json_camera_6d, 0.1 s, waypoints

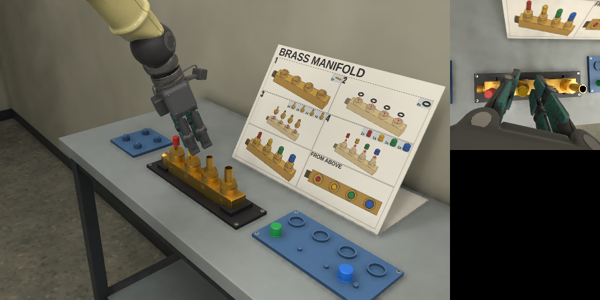R -64 -23 1001, 32 78 54, 38 42 -82, 29. Camera 537, 0 -89 -45
{"arm": {"position": [-0.064, -0.023, 1.001], "rotation": [0.867, -0.470, 0.165, 0.383, 0.418, -0.824], "gripper": 0.029}}

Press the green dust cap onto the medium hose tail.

{"arm": {"position": [-0.062, -0.026, 0.996], "rotation": [0.872, -0.464, 0.156, 0.373, 0.424, -0.825], "gripper": 0.029}}
